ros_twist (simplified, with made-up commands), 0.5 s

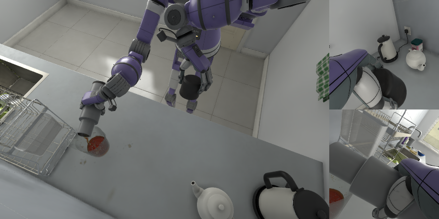R 606 -284 168, 16 -15 -98, 29 -94 19, 46, tips 15 13 125, 20 78 124, 4 70 125, -13 75 122. L 440 88 359, 29 2 -96, -22 -97 -9, 65, tips 17 -7 124, 21 -86 125, 4 -88 125, -12 -82 122. Camera 814 129 835, -45 -16 -88, -38 92 2

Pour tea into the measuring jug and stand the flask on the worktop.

right_twist: {linear: {x: 0.012, y: 0.004, z: -0.019}, angular: {x: 0.18, y: -0.53, z: 0.01}}
right_gripper: {position: 0.032}
right_thumb: {thumb_x: 0.000, thumb_y: 0.000, thumb_z: 0.000}
right_index: {index_x: 0.000, index_y: 0.000, index_z: 0.000}
right_middle: {middle_x: 0.000, middle_y: 0.000, middle_z: 0.000}
right_ring: {ring_x: 0.000, ring_y: 0.000, ring_z: 0.000}
left_twist: {linear: {x: 0.000, y: 0.000, z: 0.000}, angular: {x: 0.00, y: 0.00, z: 0.00}}
left_gripper: {position: 0.049}
left_thumb: {thumb_x: 0.000, thumb_y: 0.000, thumb_z: 0.000}
left_index: {index_x: 0.000, index_y: 0.000, index_z: 0.000}
left_middle: {middle_x: 0.000, middle_y: 0.000, middle_z: 0.000}
left_ring: {ring_x: 0.000, ring_y: 0.000, ring_z: 0.000}
